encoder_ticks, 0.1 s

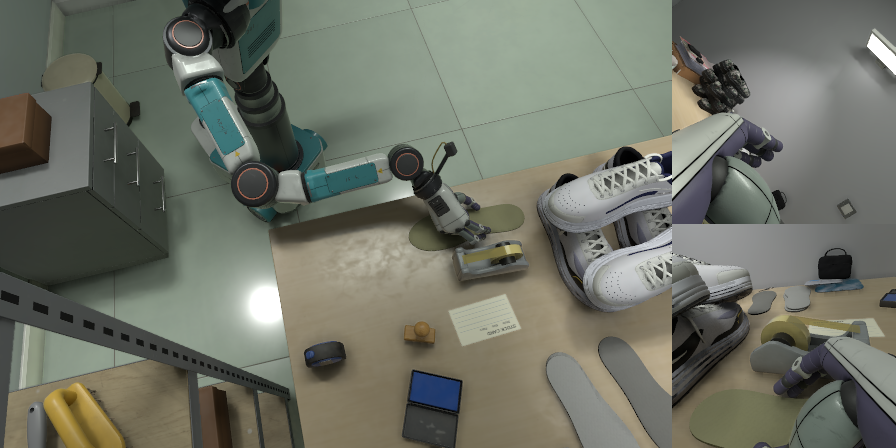R joints 77 32 -66 82 17 -60 120, 800 -134 16, 57 46 -68, 67 -74 5, 50, tips 17 14 123, 24 76 123, 7 84 123, -8 30 70, -17 31 62. L joints 48 50 7 136 70 -51 113, 490 165 390, 23 -96 17, -97 -24 -1, 93, tips 15 10 122, 21 -103 119, 4 -105 123, -13 -106 119, -28 -101 98. Torso joints 194. Camera 826 -614 937, -29 30 -91, 83 55 -8
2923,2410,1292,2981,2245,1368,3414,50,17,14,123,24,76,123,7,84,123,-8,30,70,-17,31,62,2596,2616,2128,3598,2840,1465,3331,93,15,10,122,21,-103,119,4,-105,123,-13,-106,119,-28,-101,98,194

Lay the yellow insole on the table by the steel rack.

2910,2440,1297,3017,2246,1367,3416,35,15,16,122,24,76,123,6,81,123,-8,30,71,-16,31,64,2596,2616,2127,3599,2839,1465,3332,93,15,10,122,21,-103,119,4,-105,123,-13,-106,119,-28,-101,98,194
